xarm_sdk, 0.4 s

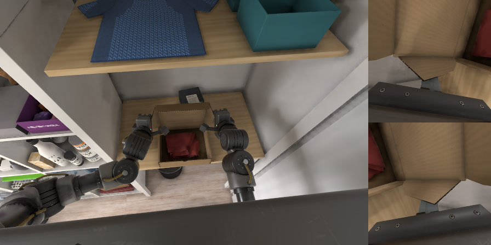R 562 -182 195, 87 8 -49, 49 4 87, 0. L 567 95 195, 86 -13 -50, -49 6 -87, 0. Base. Head -6 57. Camera 140 -8 824, 53 -5 -85, -10 -99 0
right.set_servo_cartesian([561.9, -182.4, 195.5, 119.5, -0.3, 95.3])
right.set_gripper_position(0)
left.set_servo_cartesian([567.2, 94.8, 195.1, -119.8, -0.7, -98.0])
left.set_gripper_position(0)
base.move(0.0, 0.0, 0.0)
head.move(-5.7, 57.3)

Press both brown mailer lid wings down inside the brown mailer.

right.set_servo_cartesian([556.6, -169.1, 194.6, 119.6, -0.1, 94.4])
right.set_gripper_position(12)
left.set_servo_cartesian([562.4, 82.9, 193.4, -120.1, -0.3, -96.5])
base.move(-0.1, 0.0, 0.0)
head.move(-5.9, 57.4)
